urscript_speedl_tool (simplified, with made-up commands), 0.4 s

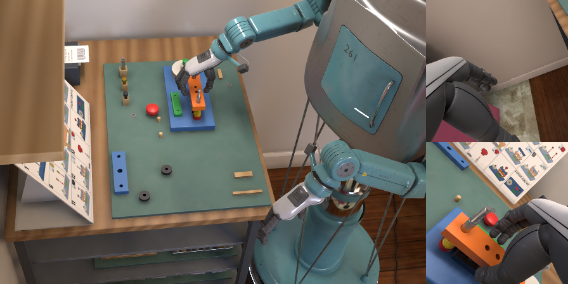R 49 1229 1250, -4 100 1, -99 -4 -16, 48, tips 15 15 125, 24 78 125, 6 78 126. L 257 1184 770, 0 100 0, 84 0 55, 96, tips 15 12 123, 21 -106 124, 4 -106 125. Base. Camera 2105, 6 76 65, 100 -8 0

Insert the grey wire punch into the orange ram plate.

right: speedl(in_tool([-0.002, 0.009, -0.054, 0.00, 0.00, 0.00]), a=5)
right: rq_move(130)
right: set_thumb([0.000, 0.000, 0.000])
right: set_index([0.000, 0.000, 0.000])
right: set_middle([0.000, 0.000, 0.000])
left: speedl(in_tool([0.000, 0.000, 0.000, 0.00, 0.00, 0.00]), a=5)
left: rq_move(0)
left: set_thumb([0.000, 0.000, 0.000])
left: set_index([0.000, 0.000, 0.000])
left: set_middle([0.000, 0.000, 0.000])
set_base([0.000, 0.000, 0.000])
